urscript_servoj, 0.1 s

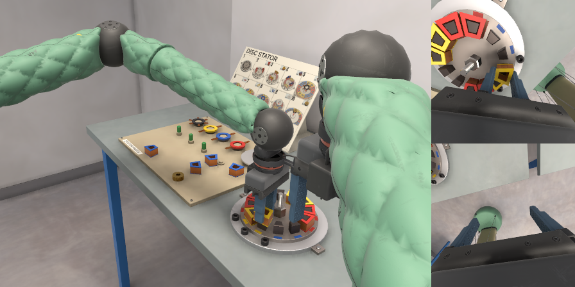R joints 108 76 -85 121 -75 106 -132, 586 -430 1124, 0 0 -100, 0 -100 0, 110. L joints 102 14 -105 93 100 -77 3, 752 -137 914, 0 0 -100, -96 -27 0, 31. Torso joints 585. Camera 245 -657 1437, 52 73 -44, 82 -57 2
servoj([1.8769, 1.3186, -1.4818, 2.1205, -1.3045, 1.8541, -2.2986]) # right
rq_move(0) # right
servoj([1.7727, 0.2366, -1.8339, 1.6264, 1.7472, -1.3445, 0.0479]) # left
rq_move(182) # left
set_torso([0.585])

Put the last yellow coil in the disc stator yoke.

servoj([1.7669, 0.2359, -1.8355, 1.6254, 1.7418, -1.3399, 0.0485]) # left
rq_move(255) # left
